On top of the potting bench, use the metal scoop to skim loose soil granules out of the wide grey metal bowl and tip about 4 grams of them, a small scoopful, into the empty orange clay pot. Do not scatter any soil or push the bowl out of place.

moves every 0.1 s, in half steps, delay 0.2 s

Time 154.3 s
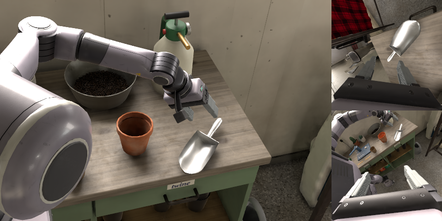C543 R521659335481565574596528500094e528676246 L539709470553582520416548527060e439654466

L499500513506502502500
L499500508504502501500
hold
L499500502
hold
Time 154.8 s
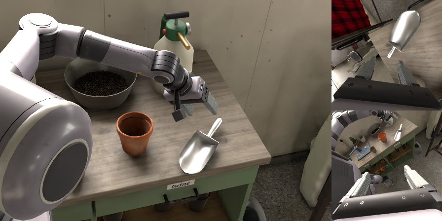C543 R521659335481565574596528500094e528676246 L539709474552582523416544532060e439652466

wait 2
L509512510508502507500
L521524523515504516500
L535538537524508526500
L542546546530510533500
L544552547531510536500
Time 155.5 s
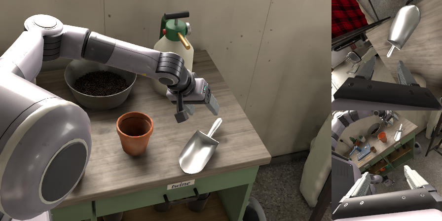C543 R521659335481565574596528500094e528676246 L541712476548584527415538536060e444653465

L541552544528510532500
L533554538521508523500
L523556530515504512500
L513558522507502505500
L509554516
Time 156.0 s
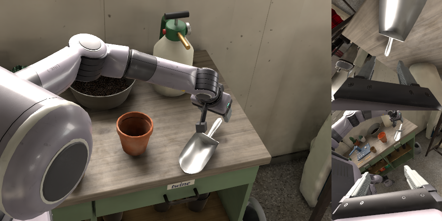C543 R521659335481565574596528500094e528676246 L551725487528586544412504548060e467658455

L508544514
L506536511
L503526508502500501500
L502518505
hold
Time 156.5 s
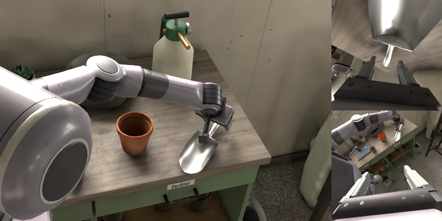C543 R521659335481565574596528500094e528676246 L554738492526585546413500549060e475666447

L500502500
hold
hold
L500500500500500500460
L500500500500500500460
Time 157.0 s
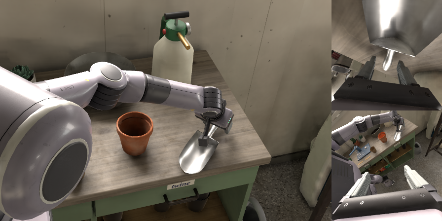C543 R521659335481565574596528500094e528676246 L554741492526585547413500549060e477668445

L500500500500500500460
L500500500500500500460
L500500500500500500478
hold
hold
hold
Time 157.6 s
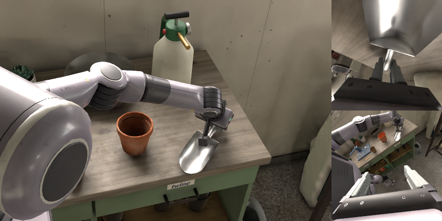C543 R521659335481565574596528500094e528676246 L554741492526585547413500549022e477668445

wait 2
L497492501500496500500
L492484499500490500500
L479478498500476500500
L465482497500464500500
L455484494499454497500
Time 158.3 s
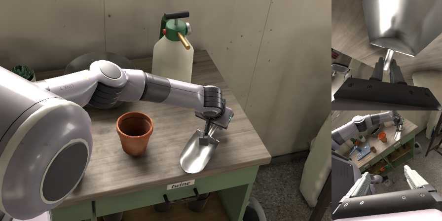C543 R521659335481565574596528500094e528676246 L554739492524585547411500546022e476667446

L449490489500446500500
L447492486500444500500
L451494481500444500500
L450494479500444500500
L452496473500444500500
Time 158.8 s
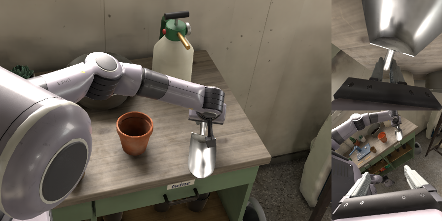C543 R521659335481565574596528500094e528676246 L542736490503585553400500506022e474664449

L455496472500444500500
L456496468498444499500
L458496465499444497500
L460498463501446498500
L465498463500446500500
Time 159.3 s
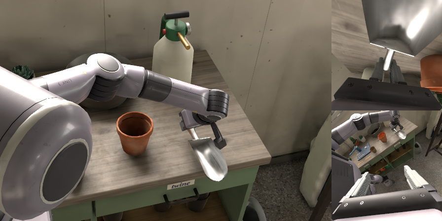C543 R521659335481565574596528500094e528676246 L530735483477585548410500456022e475664447

L466498459500444500500
L470500456500444500500
L472500455500444500500
L475500454500444500500
L477500455499444497500
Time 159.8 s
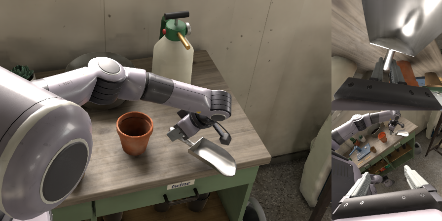C543 R521659335481565574596528500094e528676246 L520734473457585531443500418022e476666446

L480502456499446497500
L484502458500446500500
L489502457500444500500
L492502459501444498500
L493502463501444498500
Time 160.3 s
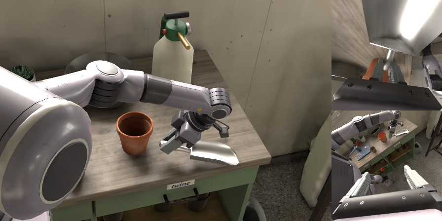C543 R521659335481565574596528500094e528676246 L515735461447585505490500401022e476668446

L498502465501444498500
L503504469500444500500
L509504471500444500500
L514504475501444498500
L517506479501446498500
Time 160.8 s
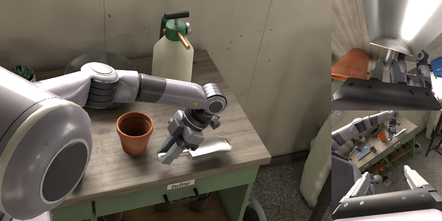C543 R521659335481565574596528500094e528676246 L514735451451585479540500408022e473670448

L520506482501446498500
L524506488501444498500
L527508491501446498500
L528510494501450498500
L522514498501462498500
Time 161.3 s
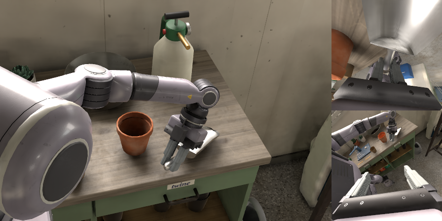C543 R521659335481565574596528500094e528676246 L518736446468585458580500440022e469673449

L515514499501474498500
L508514501502486501500
L502512501502494501500
hold
L500502500
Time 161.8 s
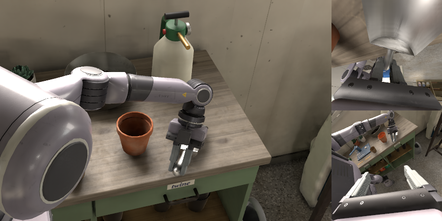C543 R521659335481565574596528500094e528676246 L523740445483585450594500467022e467675449

hold
hold
L500502500500500500535
hold
hold
L500500500
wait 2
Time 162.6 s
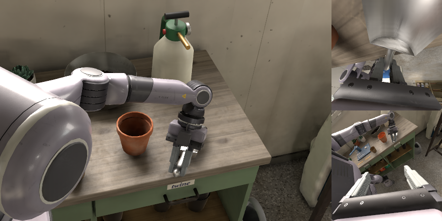C543 R521659335481565574596528500094e528676246 L524741445483585450595500468030e467675449

hold
hold
hold
hold
hold
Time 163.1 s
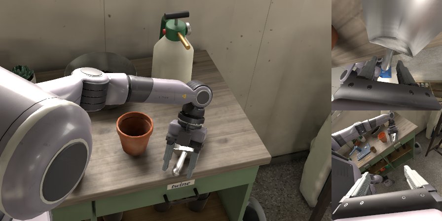C543 R521659335481565574596528500094e528676246 L524741445483585450595500468057e467675449

hold
L502500501510500497500
L501500503520500493500
L500500504532500489500
L500498504539500487500
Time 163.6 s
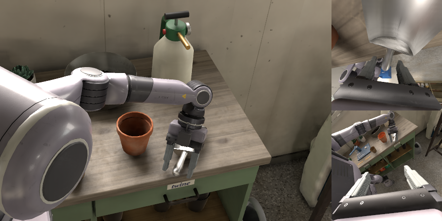C543 R521659335481565574596528500094e528676246 L524740445484586452595500468057e466675450

L501498503544502485500
L503496503547502484500e470476523
L503496503548500482500
L502498505548500482500
L503500503547502484500
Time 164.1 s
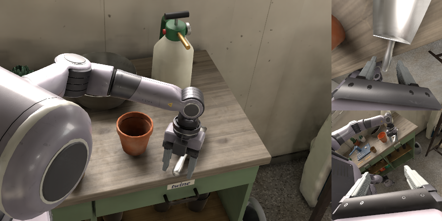C543 R521659335481565574596528500094e528676246 L524740446495599486595501467057e456671457

L503500503549502484500
L503500503549500484500
L503500503550500483500
L500502504550500483500
L501502503547502484500
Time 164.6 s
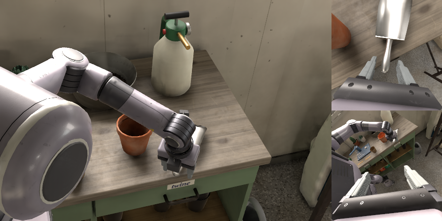C543 R521659335481565574596528500094e528676246 L524740447510595530595500468057e455670458

L502502501544502485500
L502502501542500484500
L502502501537500486500e530514477
L502502501527500491500e530500484
L502500501515500495500
